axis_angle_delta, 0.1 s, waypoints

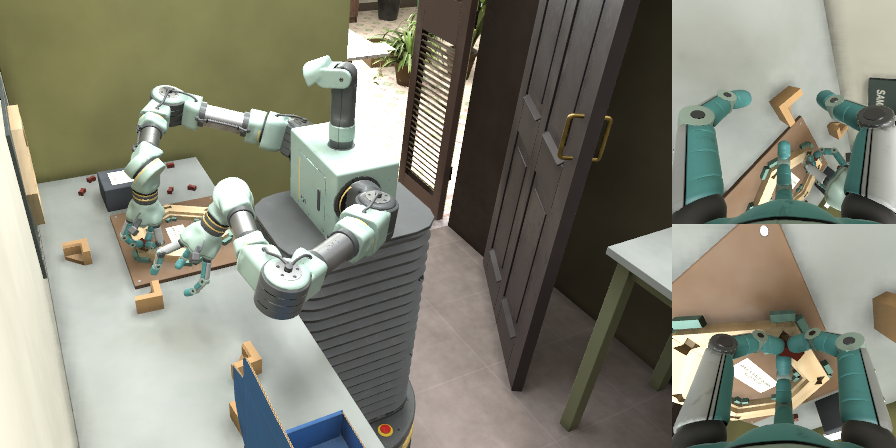R 506 -145 49, 9 -10 -99, 48 -87 13, 7, tips 0 -8 132, 11 7 131, -12 6 132. L 487 97 120, 57 -15 -81, 82 5 57, 83, tips 0 49 146, 43 -25 146, -43 -25 147. Base. Camera 703 1248 1013, -40 -74 -55, -89 45 5

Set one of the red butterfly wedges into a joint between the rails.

right position: 0.1 0.2 -0.6; gripper: 0.0; thumb: 0.0 0.3 -0.2; index: -0.7 -0.1 -0.4; middle: 0.9 -0.3 -0.6
left position: 0.0 0.0 0.0; rotation: 0.76 0.64 0.10 0.7; gripper: 8.3; thumb: 0.0 0.0 0.0; index: 0.0 0.0 0.0; middle: -0.1 0.0 0.0
base: 0.0 0.0 0.0
